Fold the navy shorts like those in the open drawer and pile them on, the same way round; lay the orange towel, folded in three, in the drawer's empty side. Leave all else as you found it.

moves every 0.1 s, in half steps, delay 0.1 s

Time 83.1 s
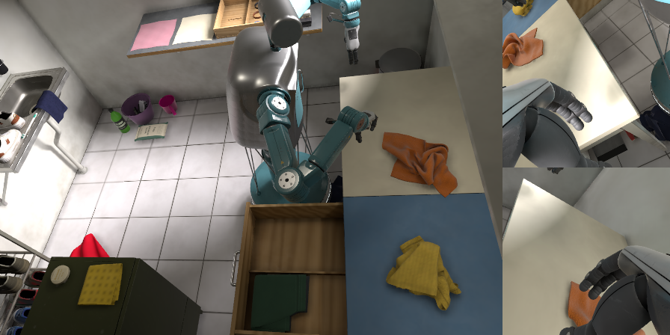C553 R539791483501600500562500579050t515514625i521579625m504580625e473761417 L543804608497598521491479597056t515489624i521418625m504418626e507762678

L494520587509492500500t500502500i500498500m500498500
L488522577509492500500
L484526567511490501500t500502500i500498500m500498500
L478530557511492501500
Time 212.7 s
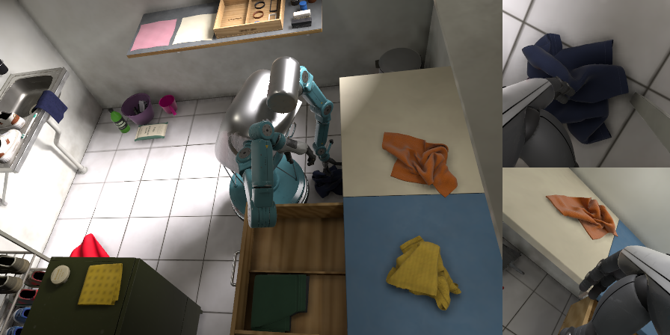C553 R478796465500600499599500486051t515514625i521579625m504580625e443789410 L517995582574557465553418479096t515536606i521370607m504370608e504878605

L472484505501492507500
L467484507502490508500
L467486507502490508500
L467490507502490508500
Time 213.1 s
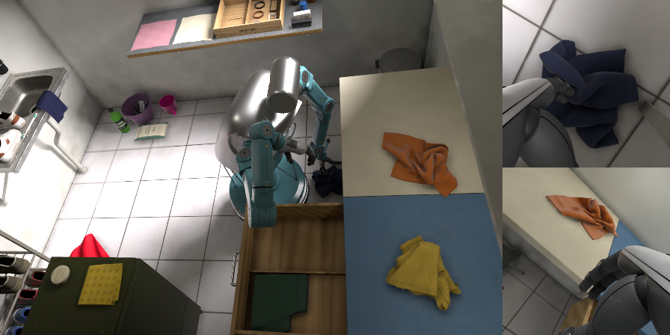C553 R478796465500600499599500486051t515514625i521579625m504580625e443789410 L511992583573561470558421481096t515536606i521370607m504370608e506876608

L468492508503490506500
L466496509503488506500
L467500510503488506500
L467502510503486506500
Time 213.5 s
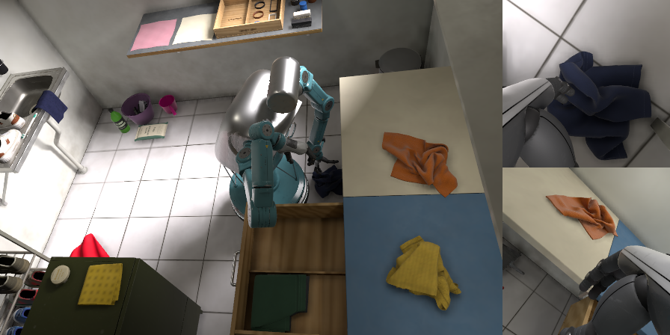C553 R478796465500600499599500486051t515514625i521579625m504580625e443789410 L503991586572566478565425485096t515536606i521370607m504370608e505876610

L469504511502486505500
L467504514502484505500
L467502514502482505500
L466502513502482505500
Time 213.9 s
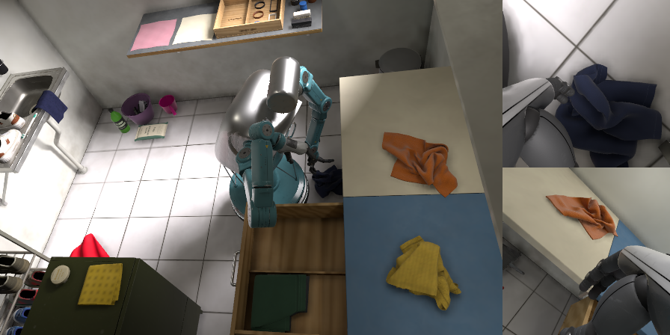C553 R478796465500600499599500486051t515514625i521579625m504580625e443789410 L497992589571569486568428491096t515536606i521370607m504370608e503877611

L470502513502484505500
L482502508501490503500
hold
hold
